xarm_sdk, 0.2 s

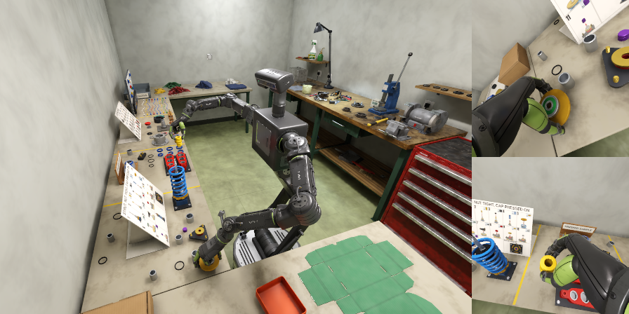R 496 -365 308, 9 49 -87, 98 -19 -1, 31, tips 16 22 124, 24 67 125, 7 68 125, -10 43 56, -22 42 51. L 502 335 40, 0 1 -100, -100 2 0, 80, tips 15 2 125, 24 -93 126, 6 -93 125, -10 -43 56, -22 -41 51. Base. Camera 607 951 929, -30 -80 -51, -94 35 0
right.set_servo_cartesian([495.6, -364.5, 308.0, -179.5, -29.8, 78.9])
right.set_gripper_position(275)
right.move_thumb(15.5, 21.6, 124.4)
right.move_index(23.7, 67.2, 125.3)
right.move_middle(6.5, 68.1, 125.3)
right.move_ring(-10.3, 42.9, 55.7)
right.move_little(-22.0, 41.7, 51.1)
left.set_servo_cartesian([501.6, 335.4, 40.2, -179.8, 0.3, -91.2])
left.set_gripper_position(709)
left.move_thumb(14.7, 1.9, 124.9)
left.move_index(23.8, -93.0, 125.7)
left.move_middle(5.8, -93.3, 125.4)
left.move_ring(-10.1, -42.6, 56.1)
left.move_little(-21.7, -41.5, 51.3)
base.move(0.0, 0.0, 0.0)

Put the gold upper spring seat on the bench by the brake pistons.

right.set_servo_cartesian([495.6, -365.0, 308.2, -179.5, -29.8, 78.9])
right.set_gripper_position(145)
right.move_thumb(17.2, 42.6, 119.4)
right.move_index(21.9, 56.5, 122.3)
right.move_middle(6.1, 58.3, 121.6)
right.move_ring(-10.6, 42.4, 56.2)
right.move_little(-21.3, 40.9, 51.8)
left.set_servo_cartesian([501.8, 337.4, 19.0, -179.7, 0.4, -91.1])
left.set_gripper_position(576)
left.move_thumb(16.9, -48.0, 118.9)
left.move_index(21.9, -67.6, 124.7)
left.move_middle(6.4, -67.3, 121.3)
left.move_ring(-10.2, -42.8, 55.7)
left.move_little(-21.1, -40.7, 52.1)
base.move(0.1, 0.0, 0.0)
